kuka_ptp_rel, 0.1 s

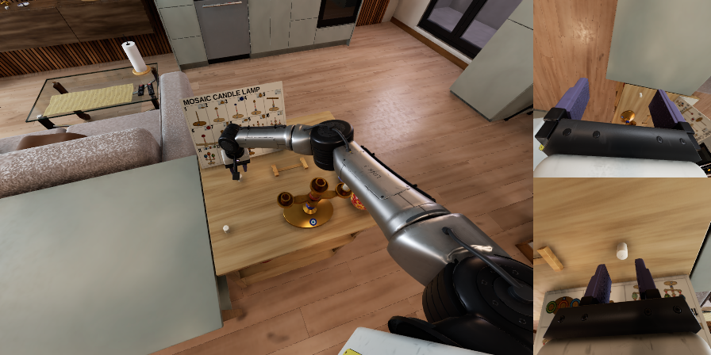R joints 72 31 -93 59 82 -71 54, 642 -274 86, 0 0 -100, 42 91 0, 40. L joints 116 64 -96 119 108 -99 124, 420 310 445, 0 0 -100, 93 -36 0, 94. Torso joints 398. Base. Camera 212 -46 754, 40 -36 -84, -66 -75 0

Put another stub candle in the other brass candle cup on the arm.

R: PTP_REL {A1 -0.39, A2 -0.24, A3 0.00, A4 -0.36, A5 -0.14, A6 0.35, A7 -0.07}
